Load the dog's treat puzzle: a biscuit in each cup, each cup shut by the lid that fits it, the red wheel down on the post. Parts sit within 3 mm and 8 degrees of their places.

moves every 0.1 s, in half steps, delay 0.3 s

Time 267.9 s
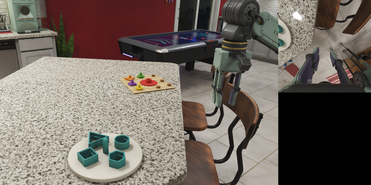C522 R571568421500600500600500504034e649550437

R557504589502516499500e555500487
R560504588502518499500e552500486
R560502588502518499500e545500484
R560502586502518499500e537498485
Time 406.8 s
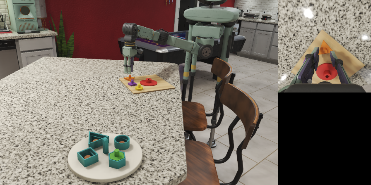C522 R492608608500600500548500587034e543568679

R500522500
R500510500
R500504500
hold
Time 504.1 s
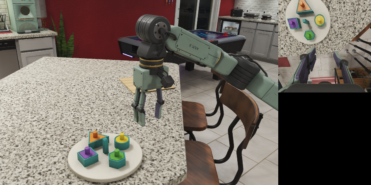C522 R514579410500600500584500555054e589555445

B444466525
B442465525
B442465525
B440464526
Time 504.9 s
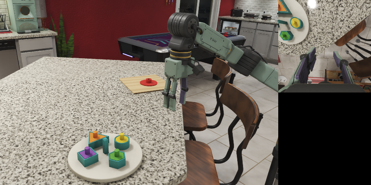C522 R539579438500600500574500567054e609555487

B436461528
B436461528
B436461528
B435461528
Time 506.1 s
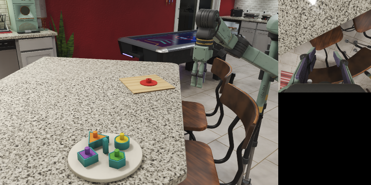C522 R569579489500600500555500583054e624555550

B440464526
B443465525
B444466525
B445467524
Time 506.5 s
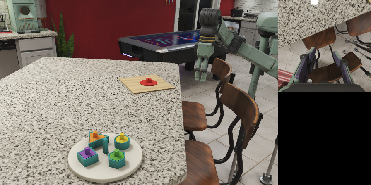C522 R577579509500600500547500588054e626555578

B448469523
B449469523
B452472521
B454473520
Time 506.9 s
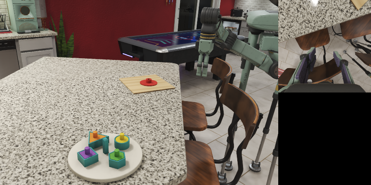C522 R581579526500600500541500591054e626555598

B456474519
B459475518
B462477516
B465479515
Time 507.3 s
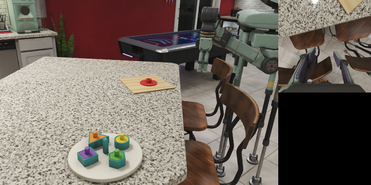C522 R585579541500600500535500594054e624555615

B466481515
B469482514
B472484512
B476486510
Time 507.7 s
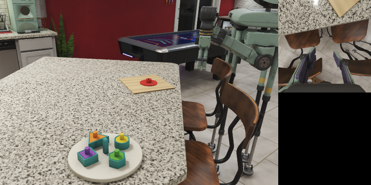C522 R586579553500600500530500595054e622555628

B479488509
B482490508
B485491507
B489493505
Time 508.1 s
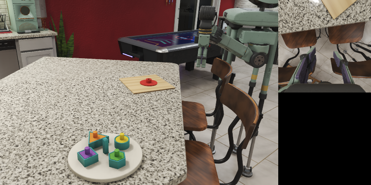C522 R587579561500600500527500596054e621555637

B492495503
B495497502
hold
hold
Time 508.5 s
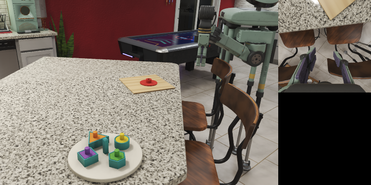C522 R587579565500600500525500597054e620555641

hold
B499498499
B496493497
B493486494
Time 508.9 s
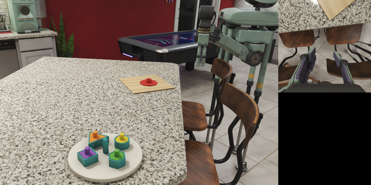C522 R588579566500600500525500597054e620555641

B489479490
B486473487
B483468485
B481464484
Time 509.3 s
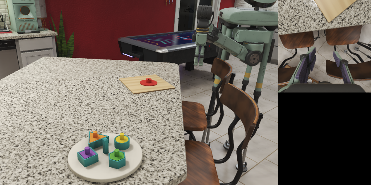C522 R584579568500600500525500597054e617555644

B480462483
B480460481
B479460481
B480461482
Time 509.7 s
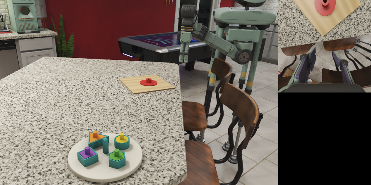C522 R563579586500600500530500595054e597555662

B481464483
B483467484
B485471486
B488477489
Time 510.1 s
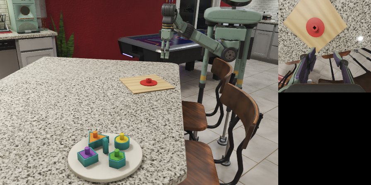C522 R540579606500600500536500593054e579555679

B491482492
B494488495
hold
hold
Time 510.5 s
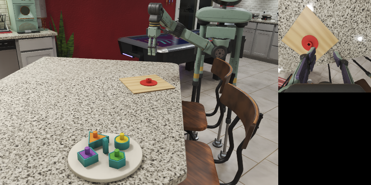C522 R526579621500600500539500592054e568555691

hold
hold
hold
hold
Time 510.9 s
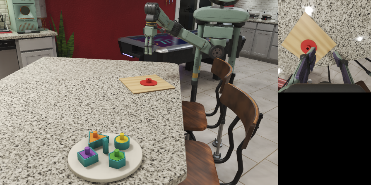C522 R524579623500600500540500592054e567555692

hold
R499508486
R496520467
R496538446
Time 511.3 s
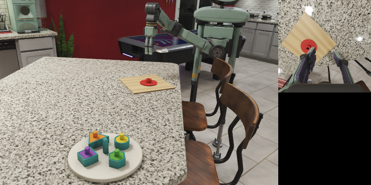C522 R524579623500600500540500592054e567555692

R493550432
R492556424
R493560423
R494566431
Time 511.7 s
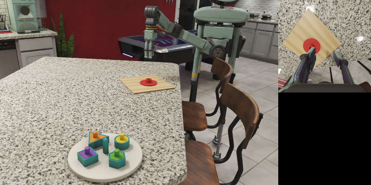C522 R522586612501600500540500592054e567558683

R495568444
R495558465
R498542484
R499520496
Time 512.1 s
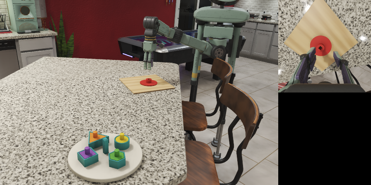C522 R521600598501600501540499592054e567565670

hold
hold
R500512500
R500524500
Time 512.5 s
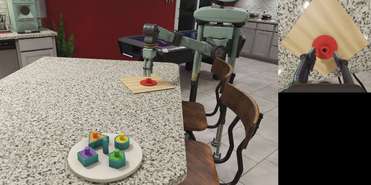C522 R521605595500600500540500592054e567568670

R499534503
R500538500
R500534500
R500526500
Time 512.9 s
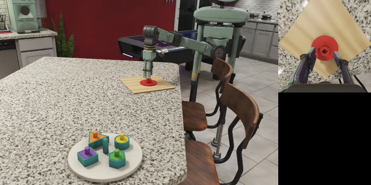C522 R521609596500600500540500592054e566569671

R500512500
hold
hold
R500500500500500500472
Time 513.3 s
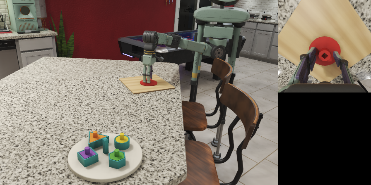C522 R521615596500600500540500592054e564573673

hold
hold
hold
hold
hold
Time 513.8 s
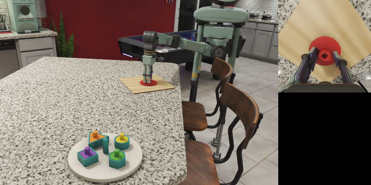C522 R521615596500600500540500592046e564573673

hold
hold
R500478500
R500454500
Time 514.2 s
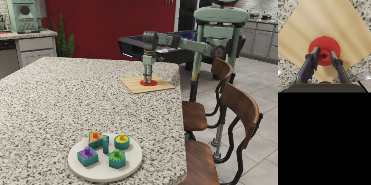C522 R521615596500600500540500592035e564573673

R500424500501508502500
R501404502501514502500
R502392506500518500500
R503396518500520500500
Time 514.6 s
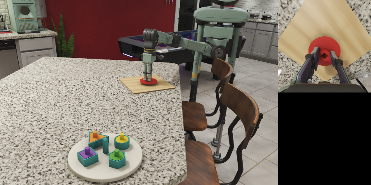C522 R521609596500600500540500592034e566568670

R505408545500520500500
R508430574500518500500
R507458594502518499500
R508482598502516499500
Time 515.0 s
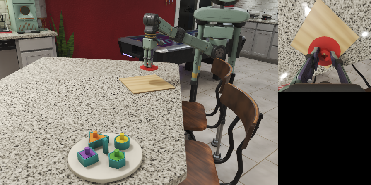C522 R521589597500600500551500586034e571560666

R508498576501510497500
R506502554
R502502527
hold
